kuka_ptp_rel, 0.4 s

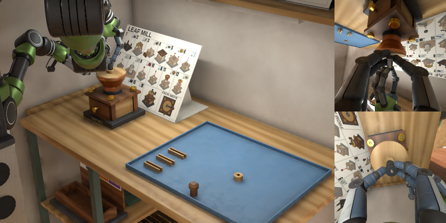R joints -50 50 60 -29 -86 -131, 556 271 233, -5 0 -100, -100 6 5, 17, tips 0 -16 144, 12 17 145, -12 20 146. L joints 38 -11 125 38 -62 -152, 495 327 198, 59 -57 -57, 70 71 0, 4, tips 0 13 145, 12 -7 146, -12 -9 145. Torso joints 713. Base. Camera -564 -1135 880, 64 64 -44, 70 -72 -3

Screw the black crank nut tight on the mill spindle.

R: PTP_REL {A1 -0.38, A2 6.42, A3 -12.67, A4 -3.89, A5 -9.63, A6 23.37}
R: GRIP(1.5)
R: SET_thumb({thumb_x 0.0, thumb_y 1.3, thumb_z -0.3})
R: SET_index({index_x 0.0, index_y -2.1, index_z -0.7})
R: SET_middle({middle_x 0.0, middle_y -1.9, middle_z -0.8})
L: PTP_REL {A1 -0.08, A2 -0.06, A3 0.13, A4 -0.10, A5 0.01, A6 0.09}
L: GRIP(0.0)
L: SET_index({index_x 0.0, index_y -0.8, index_z 1.0})
